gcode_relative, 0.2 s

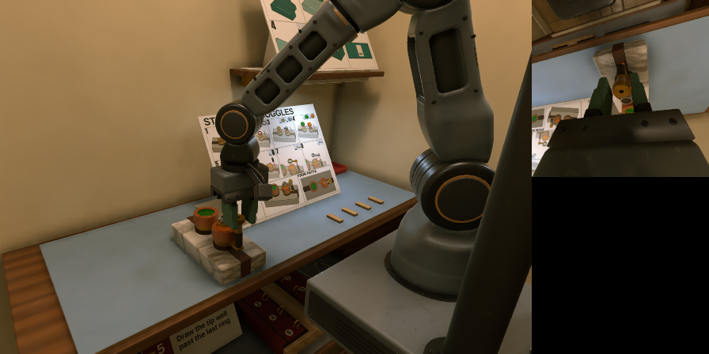R 339 220 984, 0 0 -100, 5 100 0, 30. Base. Camera -129 553 1291, 71 -60 -36, -64 -77 3

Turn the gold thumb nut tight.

G91 G1 X0.4 Y-0.5 Z0.8 A0.0 B0.0 C25.6 S30.2
